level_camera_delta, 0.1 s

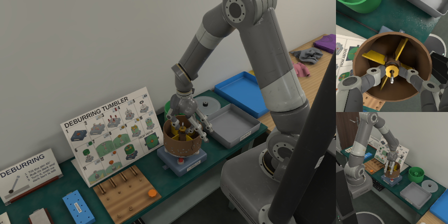R 58 817 879, 0 100 -1, 88 0 -47, 23, tips 0 -25 175, 30 120 161, 0 22 177, -30 120 161. Base. Camera 1812, 0 64 77, 100 1 0

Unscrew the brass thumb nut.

R500499500500482500485t500523490i500492506m500465483r500492506 B500500500
